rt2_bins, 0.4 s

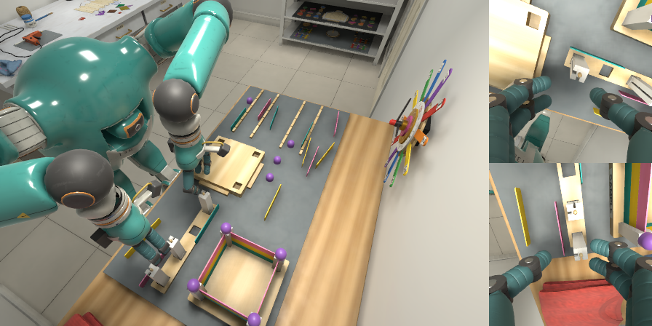R 505 -252 166, 1 0 -100, 100 -2 1, 41, tips 0 -30 145, 12 29 146, -12 28 147. L 492 -68 155, -1 1 -100, 37 -93 -1, 42, tips 0 30 145, 12 -29 146, -12 -29 146. Camera 774 -295 651, -34 51 -79, 85 52 -3

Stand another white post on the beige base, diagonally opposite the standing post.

0 137 104 106 129 129 90 171 128 128 128 128 128 128 128 128 128 128 121 116 128 128 128 170 128 128 128 128 128 128 128 128 128
